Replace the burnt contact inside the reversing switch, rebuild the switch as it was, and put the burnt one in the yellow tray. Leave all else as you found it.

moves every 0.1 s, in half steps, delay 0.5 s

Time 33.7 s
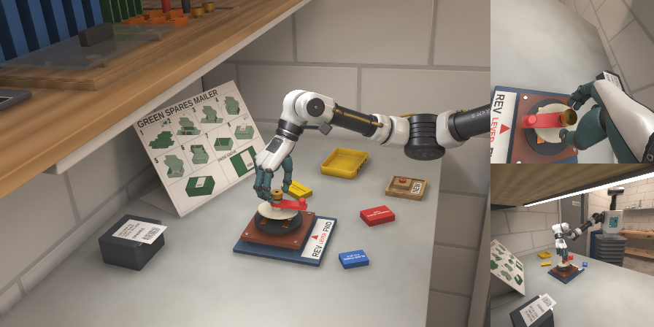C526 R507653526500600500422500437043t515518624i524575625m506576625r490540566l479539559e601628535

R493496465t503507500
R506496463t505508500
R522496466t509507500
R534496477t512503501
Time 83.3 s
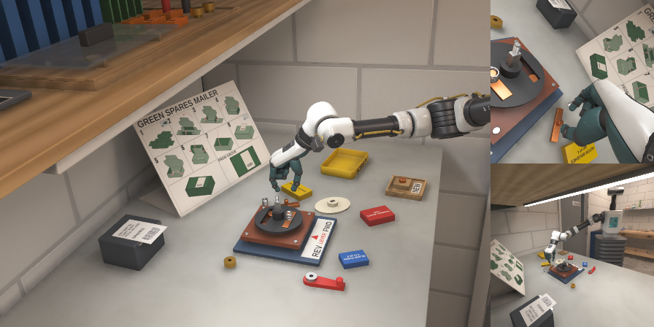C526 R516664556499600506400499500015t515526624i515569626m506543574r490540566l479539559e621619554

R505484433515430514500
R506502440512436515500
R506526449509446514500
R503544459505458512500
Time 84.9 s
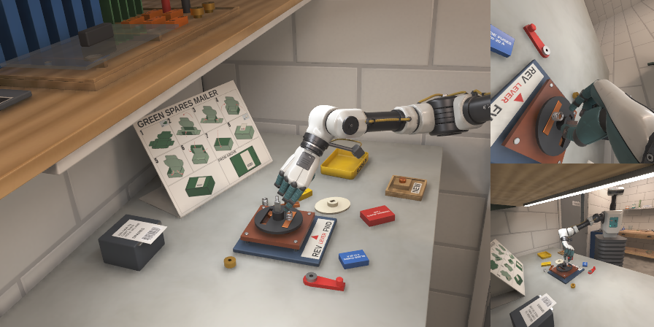C526 R516661523461591516463500407015t515526624i515569626m506543574r490540566l479539559e620622552

hold
R501514498
R499530497
R499534497
R499524497
R502514496
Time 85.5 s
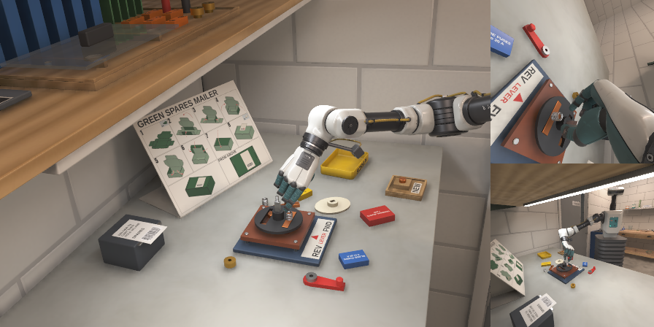C526 R516660523461591515463500407015t515526624i515569626m506543574r490540566l479539559e620622551

hold
hold
hold
Rt500505500i501493500
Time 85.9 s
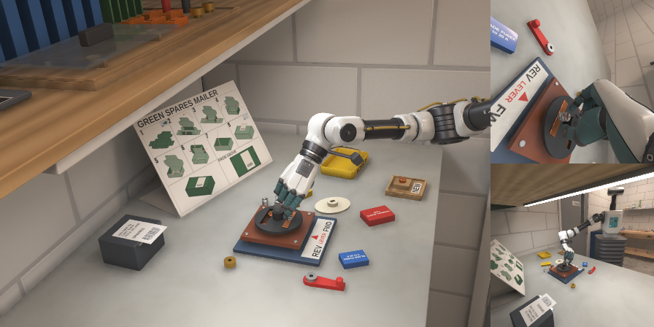C526 R516667523461591515463500407015t515526624i515569626m506543574r490540566l479539559e620627548

hold
Rt500505500i501493500
Rt500504500i501493500
Rt499504500i500493500
Rt500502499i500495498
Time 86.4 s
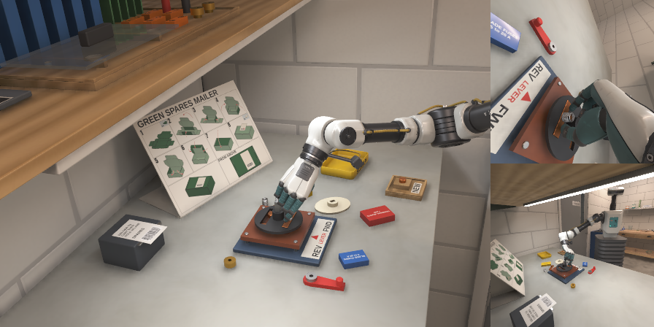C526 R516668523461591516463500407011t515528624i515565626m506543574r490540566l479539559e620628548

Rt501506498i501492497m500500498r500500498l500500499
Rt501509497i501491496m500500497r500500497l501500497
R501492498m500500497
R503486499t501510497i502491497m500500497r500500497l501501497
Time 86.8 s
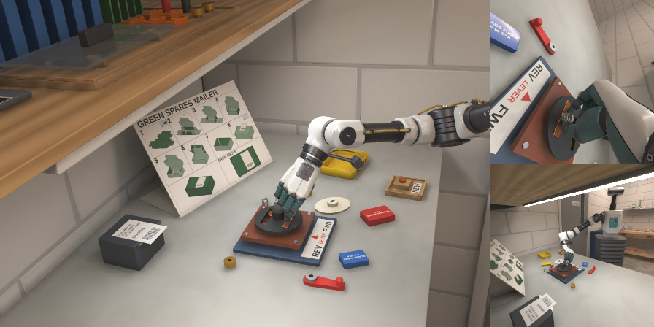C526 R516668523461591515463500407006t515531625i516561627m506544574r490540566l479539559e620628548

R503472499m500500497r500500497
R501458498t501509498m500500497l500500498
R498436499m500500497r500501497l500500498
R495416502
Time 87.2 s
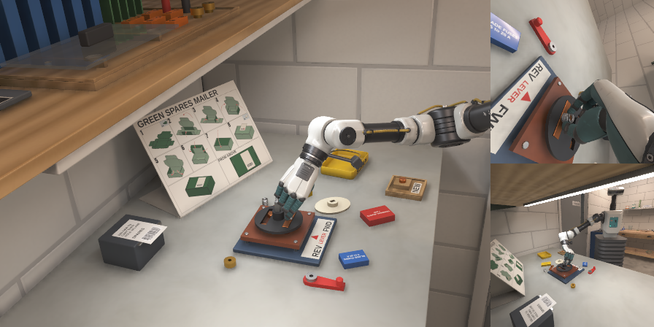C526 R516667523461591515463500407005t515531624i516559625m506544571r490540563l479539557e620628548

R487412507500504500500m500500497r500501497l500501498
R476418512500508500500
R461442523500512500500t502510497m500500497r500501498l500501498
R446470531500516500500
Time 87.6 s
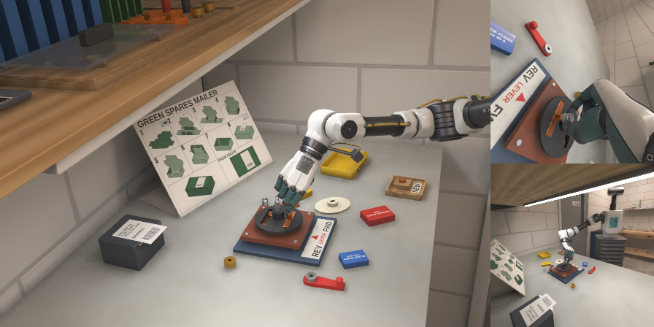C526 R515660523461591516463500407005t515531624i516559625m507544568r490540560l479540554e619623551

R433506538500520500500
R423540541502524501500t502509498m500501499r500502499
R422570543502526501500
R425590540502524501500
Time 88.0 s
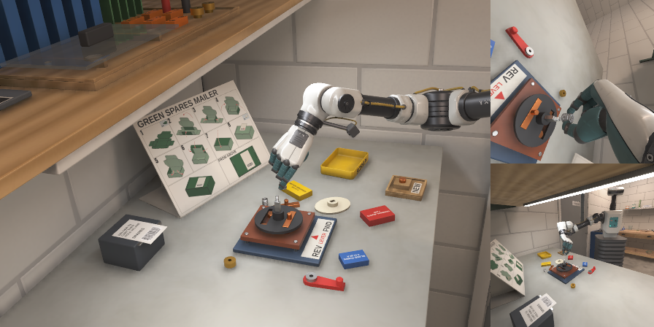C526 R511644526461591518458500409005t515531624i516559626m507544565r490541557l478541552e613620550

R436600537502520501500
R449600530502516501500
R466590523504512502500
R479580514504508502500
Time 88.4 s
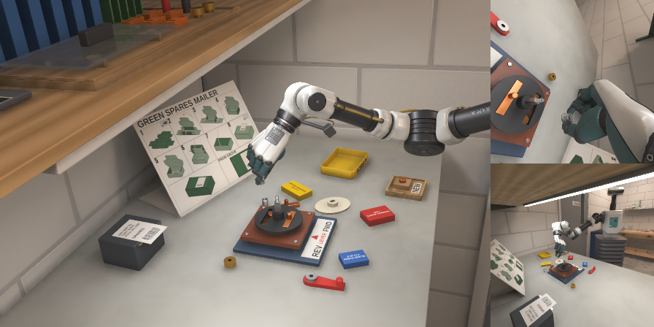C526 R495651535465591523444499417006t515531624i516559626m507545563r490543556l478541551e599628534

R491562509
R498546504
R504528500502502501500
hold
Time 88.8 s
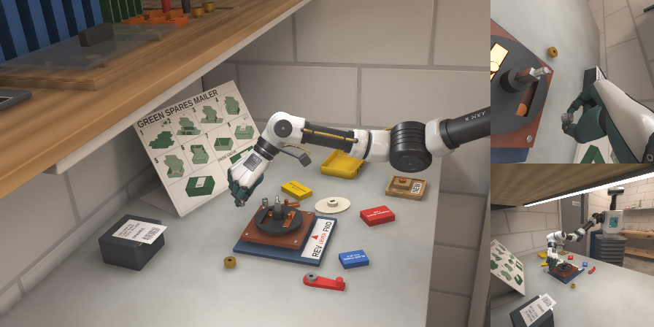C526 R483671542469591526435499424006t515531624i516559626m507545563r490543556l478541551e587627520

hold
R505498498
hold
hold
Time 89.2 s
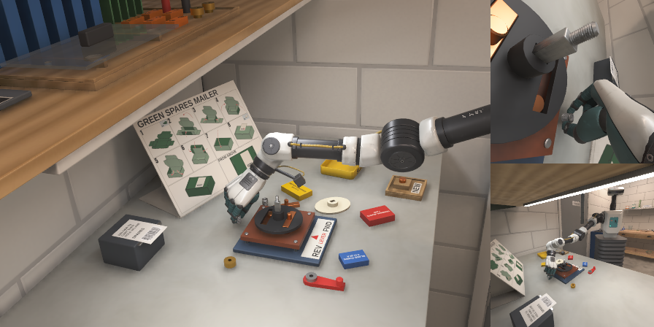C526 R482682543469591528433500425006t515531624i516559626m507545563r490543556l478541551e582623516

hold
Rt501505499i500496499
Rt501500500i500500501
R505496498t500498500i500502500
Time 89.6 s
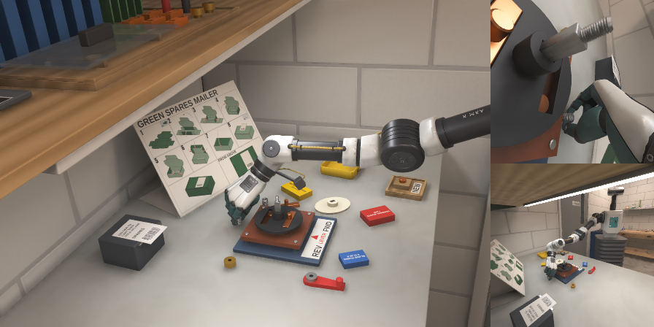C526 R482682543469591528433500425006t515531624i516559625m507545563r490543556l478541551e582623516

Rt500496500i500504499
Rt500491500i500510499m500500502r500499502l500499501
Rt500493500i499510500m500497504r500496504l500499504
Rt500497500i499506500m500498508r500499505l500499503
Ri499501500m500499507r500499503l501499505
Rm500501506r500501504l501499504
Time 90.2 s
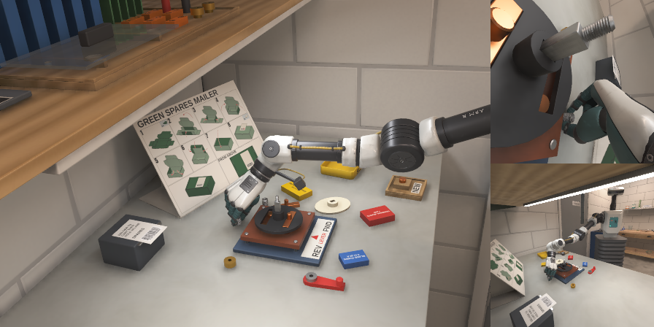C526 R482683543469591528433500425009t515529624i516562626m507545563r490543556l478541551e582623516

Rl501499504
R506482496r500500503l500500502
R506462496m499500501
R506438496r500500502l500500501
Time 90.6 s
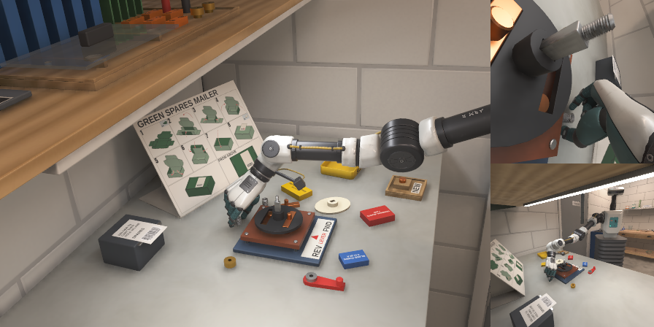C526 R482683543469591528433500425019t515523625i515571625m507543570r490541561l478540555e582623516

R510420494499498502500m500500501r500499501
R520410488499494502500r500499501
R537404481500490500500
R553404471500486500500
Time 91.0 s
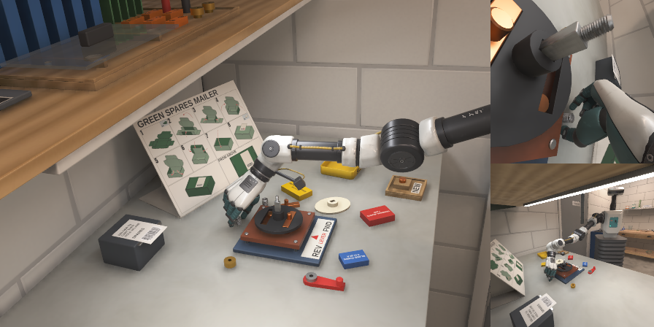C526 R482680543469591528433500425019t515523625i515571625m506543573r490541564l478539559e583624517

R570418460500480500500
R586434452500474500500
R595462446498472499500
R596490444498472499500
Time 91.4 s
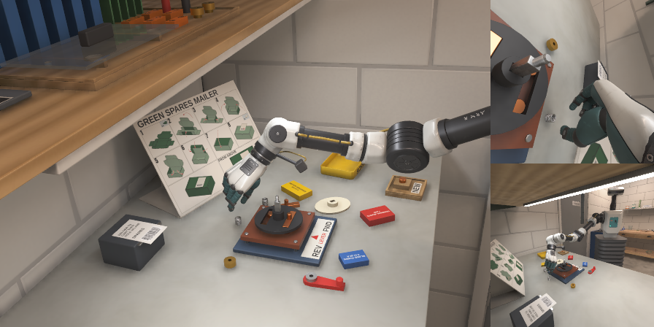C526 R484665542467590527435500424019t515523625i515571625m506543574r490540566l478539560e590628524

R583522448498474499500
R564544459498480499500
R540554475498488499500
R520552488498494499500
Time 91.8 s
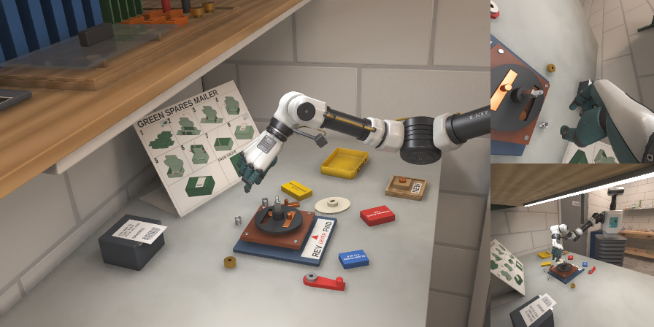C526 R501649532463590522449500414019t515523625i515571625m506543574r490540566l479539560e605627540

R507532495
hold
R501498498
hold
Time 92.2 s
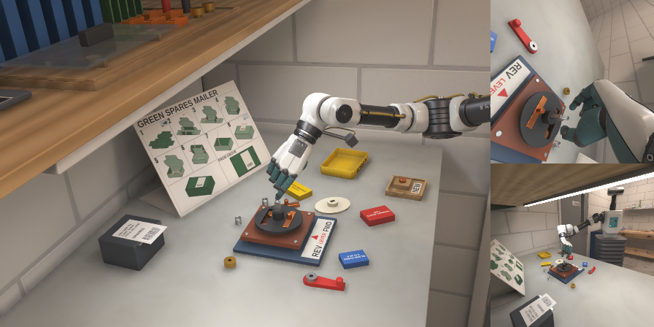C526 R515657524460590516462500407019t515523625i515571625m506543574r490540566l479539560e619622551

R501498498t500504500i500495500
R501512498501496498500t500505499i500496499m500500499l500500499
R503526499501492498500t500504500i500496500m500501500l501500500
R503530499t500503499i500497499
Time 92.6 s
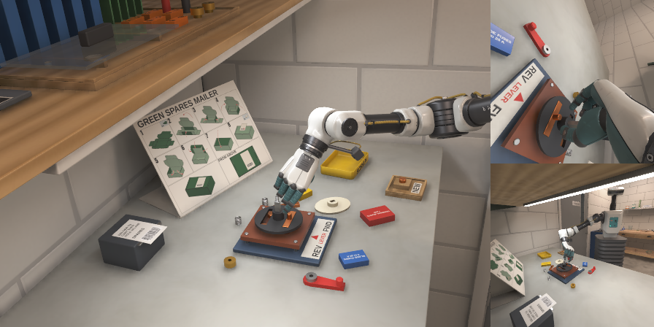C526 R516662523460591515463500407019t515523625i515571625m506543574r490540566l479539560e620623551

R503524499t500500501i500499500m500500501
R501512498t500503499i500497499m499500500
R501502498t500499500i500502500
Ri500501501
hold
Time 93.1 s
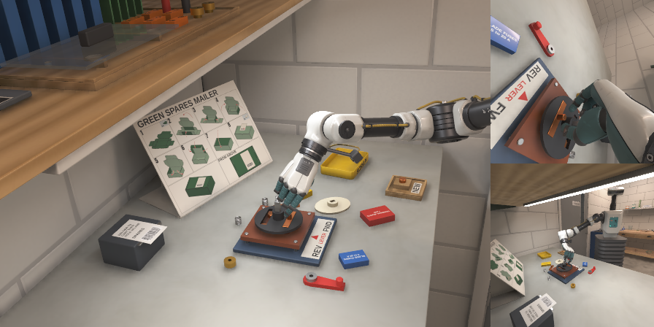C526 R516666523461591514466500406012t515528624i515566625m507544574r490540566l479539560e619626549

R503496499500498500500t500504500i500497500
Rt500504500i500495500
Rt500504500i500495500
R502498496t500503500i500495500
Rt499503500i500494500
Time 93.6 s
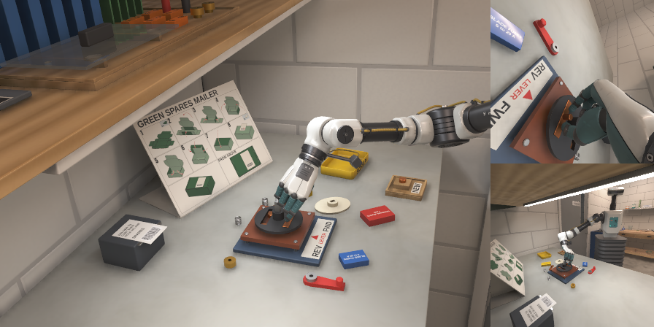C526 R516668523461591514466500406012t515528624i516566626m506544574r490540566l479539560e619628548

Rt499503500i500494500
R501496498t500503501i500499500m501500500
Rt500501500i500496499
Rt501505498i502492497m500500499r500500499l500500499
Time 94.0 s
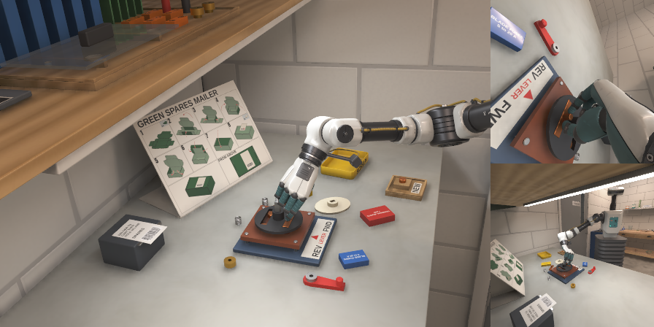C526 R516668523460591514467500406004t515533624i516560626m506544574r490540566l479539560e619628548

Rt501508497i502489496m500500497r500500497l500500497
R501496498
R501490498t501509497m500500497r500500497l501500497
R503480499m500500497r500500497
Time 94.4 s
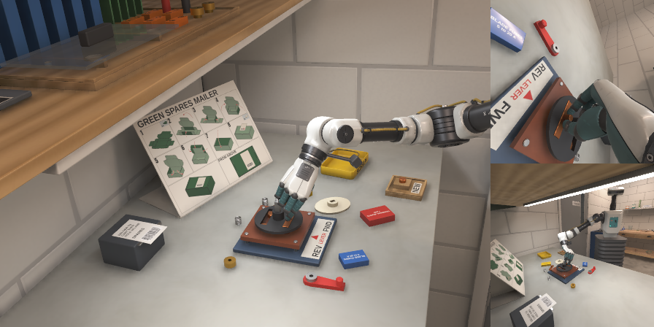C526 R516668523460591514467500406002t515534625i516559626m506544574r490540566l479539560e619628548

R503462499m500500497l500500498
R503446499m500500497r500500497l500500498
R501428498
R500414500500502500500t501508498i501491498m500500497r499501497l500501498
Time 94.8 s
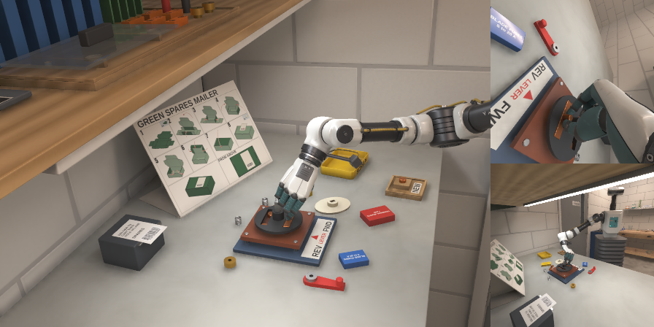C526 R516668523461591514467500406001t515534624i516557625m506544570r491540562l479539556e619628548

R495402506500506500500
R487398511500510500500m500500497l500501498
R478414520500514500500
R470440532500520500500m500501498r500501499l500501499
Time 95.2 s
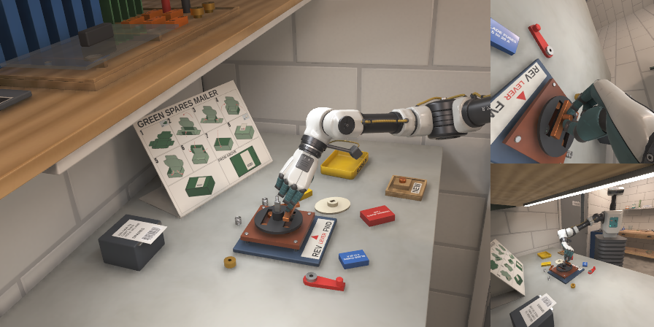C526 R516659523461591514467500406001t515534624i516557625m506544567r491540559l479539554e619621552

R458480546500528500500
R448514557500534500500
R440550564502538501500r500502499
R437576566502542501500
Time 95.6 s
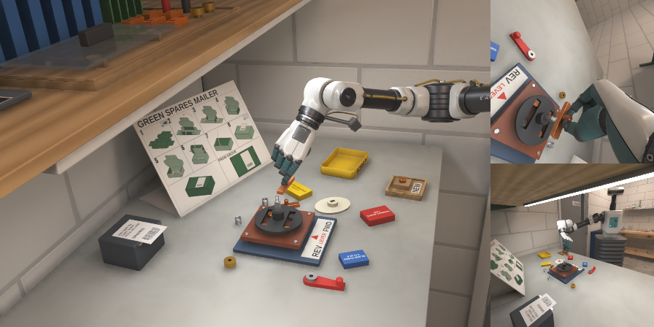C526 R513640526461591517461500408001t516534624i516557626m506544564r490541557l479541552e615613554

R439596565502540501500
R444602561501538503500
R451602556504534502500
R457596548504530502500
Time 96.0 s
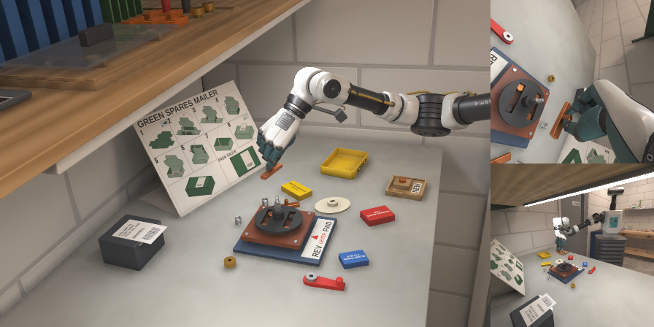C526 R503641538466591524441500419002t516534624i516557626m506545563r490542556l478541551e606622544

R467582537504524502500
R476568528504518502500
R486552518504512502500
R496538507
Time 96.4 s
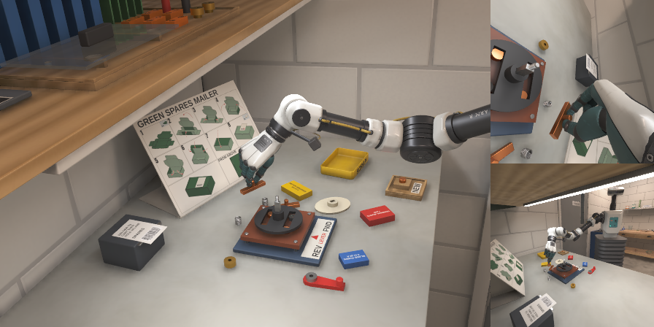C526 R490665553475591533420500440002t516534624i516557626m506545563r490543556l478541551e596629530

R504518502t500509497
hold
R505498498
hold
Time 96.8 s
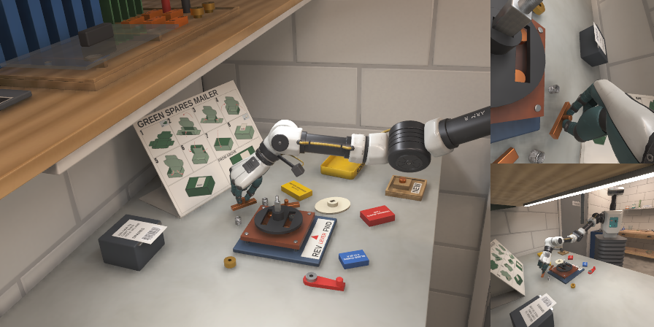C526 R485678558479591535414500449002t516534624i516557626m506545563r490543556l478541551e586626521

hold
Rt500506499i501493498
Rt500502499i500498499
Rt500499500i500501500
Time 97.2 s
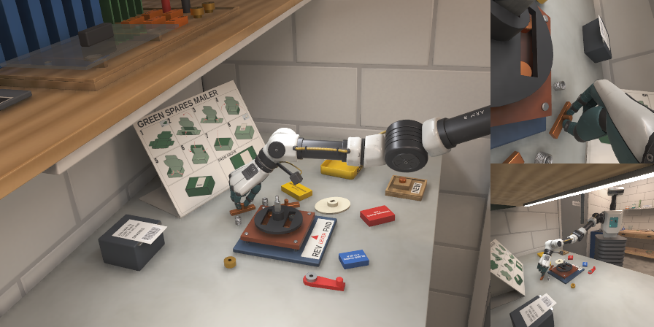C526 R484680558478591536414500449001t516534624i516556626m506545563r490543556l478541551e585625519

Rt500497500i499503500
Rt500495500i499505500
Rt500484500i499520499m500498503r500498504l500499501
Rt500487500i499524498m500499503r500499504l501498505
Rt500491500i500522498m500499507r500498507l500499504
Rt500496500i500506499m500500506l500499503
Rt500497500i500496501m500500506r500501503l500500502
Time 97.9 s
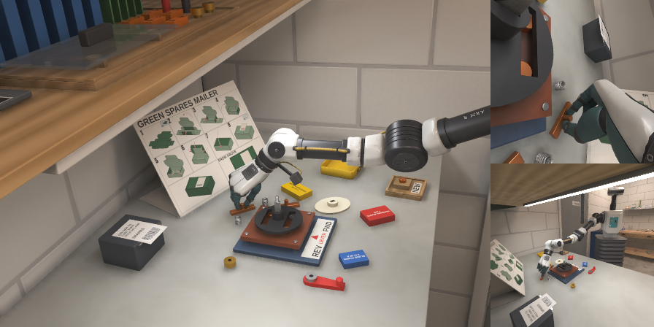C526 R484680558478591536414500449006t515531624i516558626m507545563r490543556l478541551e585625519

Ri500493501m500500504r500500502
Rt501498500r500500502l501500502
R504490497
R506472496498500499500t501503500i501498500l500500502
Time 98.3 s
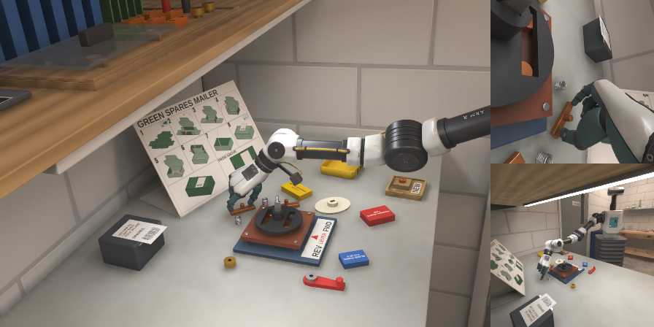C526 R484681558479591536414500449029t515519624i515583624m507543570r490540563l478540556e585625519

R509450491496498498500t501508499i501494499m500500498r500500498l500500499
R522430475486492493500t500510499i500493499m500500497r500500497l500500497
R536420456476488485500t499498501i499502501m500500501r500500501l500500501
R551420436464482477500l500500502
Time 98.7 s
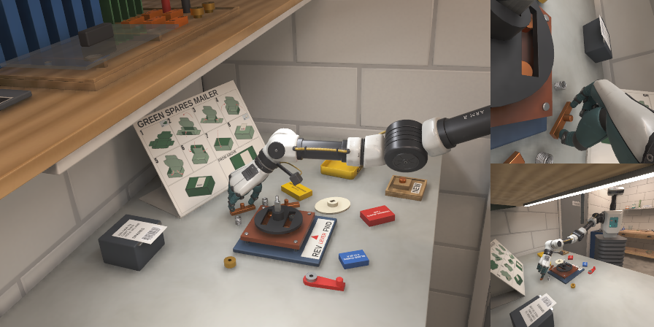C526 R484680558479591536414500449028t515516624i515576625m507543574r490541565l479539558e585625519

R558430422459478470500
R558444418457476466500t500498500l501500501
R555460420458476467500
R550474429464478470500
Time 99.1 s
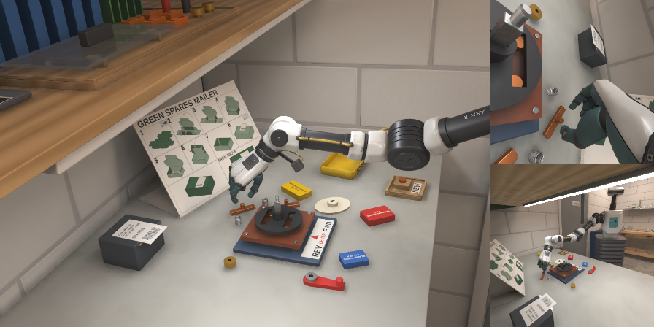C526 R489667552484596525417500444022t515521624i515573625m507543573r490541565l478539558e589626525

R545490440472482472500
R534506452478488477500
R524518467485492486500
R514512482492496494500
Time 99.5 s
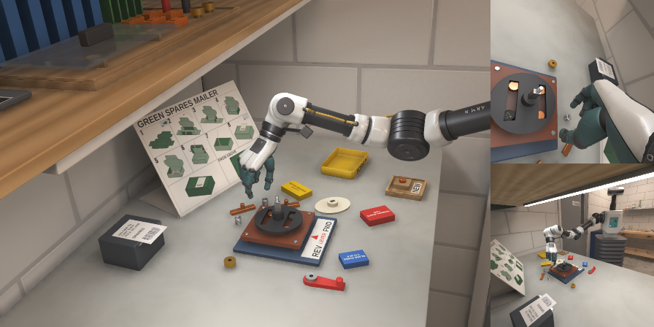C526 R501658535504600495427500431026t515518625i515576626m507543574r490541566l479539559e589622528

hold
hold
hold
hold
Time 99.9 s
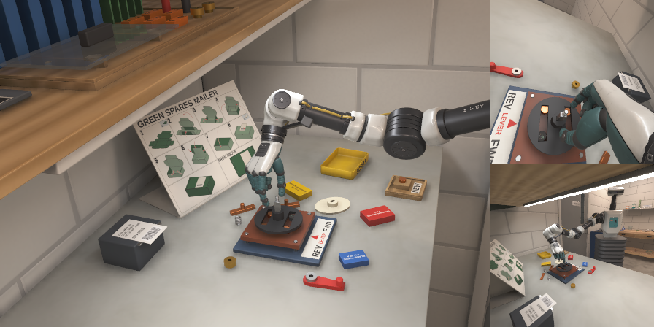C526 R508660526519597483433500425026t515518625i515576626m507543574r490541566l479539559e587621526

hold
R505496498
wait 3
R504514497
R504530497500498500500
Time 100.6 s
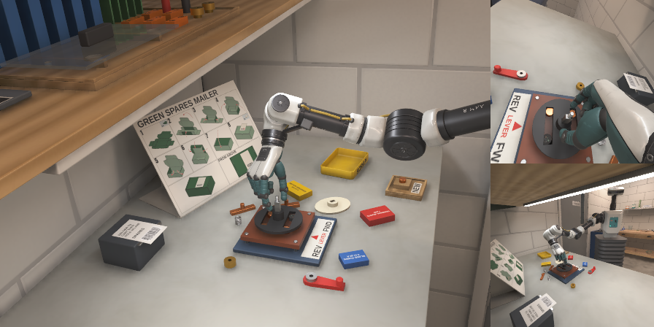C526 R508660526519597483433500425026t515518625i515576626m507543574r490541566l479539559e587621526

R506534496
R505526498
R505514498
hold
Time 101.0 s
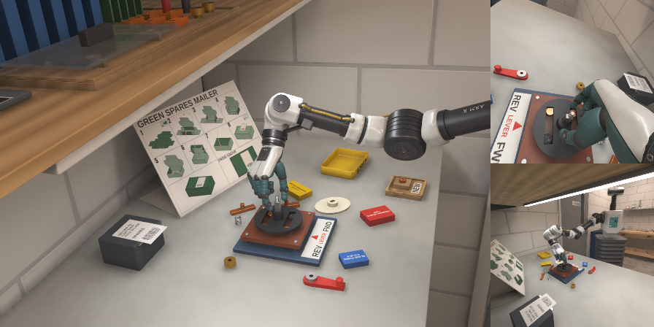C526 R508661526519597483433500425027t515518625i515576626m507543574r490541566l479539559e587621526

hold
Rt500506500i500494500
R504496497
Rt500506500i500493500
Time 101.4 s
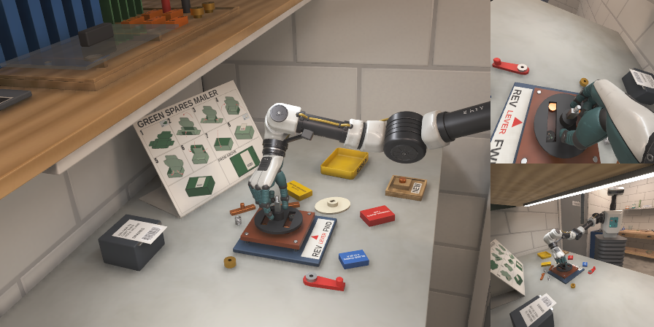C526 R508668526519597483434500425027t515518625i515576626m507543574r490541566l479539559e586622524

Rt500505500i500493500
Rt500505500i500493500
Rt500505500i500498500
Rt500505499i501492498
Rt501514496i502484495m500500498r500500498l500500498
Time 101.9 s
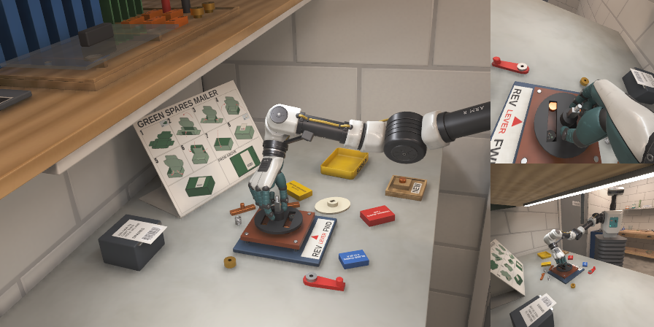C526 R508668526519597483434500425018t515524625i515570626m507543574r490541566l479539559e586622524

Rt502521493i504476492m500500497r500500497
Rt502523492i504475491m500500497l500500497
Rt502523492i504475491m500500497r500500497
R504488497m500500497r500500497l501501498
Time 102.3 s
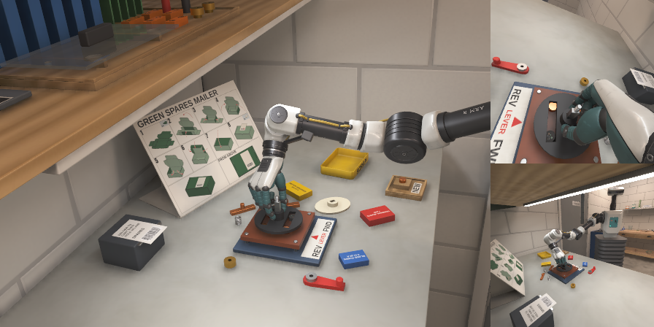C526 R508668526519597483434500425014t515526625i515568626m507543574r490541566l479539559e586622524

R504478497m500500497r500500497l501501498
R504462497m500500497r500500497l500501498
R505448498
R505438498m500500497r499501497l500500498
R504432500
